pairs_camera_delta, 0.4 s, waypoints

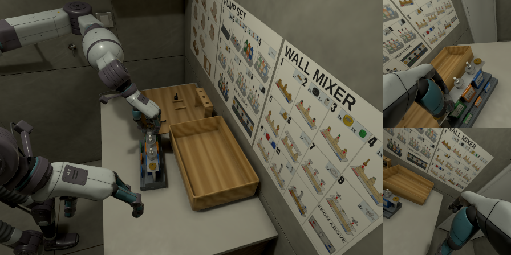R -196 179 533, -2 72 69, 99 -7 9, 119, tips 21 -14 152, 30 130 154, 6 130 154. L -171 9 968, -3 72 70, -97 -19 14, 9, tips 26 -39 153, 24 -81 154, 9 -54 82. Camera 1711, 2 -72 -69

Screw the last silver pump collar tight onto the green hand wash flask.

R: position x=+1 y=-1 z=+0 rotation rx=-0.1 ry=+0.0 rz=+0.0 thumb thumb_x=+0 thumb_y=+0 thumb_z=+0 index index_x=+0 index_y=+0 index_z=+0 middle middle_x=+0 middle_y=+0 middle_z=+0 | L: position x=+3 y=-4 z=+1 rotation rx=-2.2 ry=+22.3 rz=+21.1 grip=-9 thumb thumb_x=-6 thumb_y=-8 thumb_z=-3 index index_x=+1 index_y=+7 index_z=-2 middle middle_x=+0 middle_y=-1 middle_z=-3
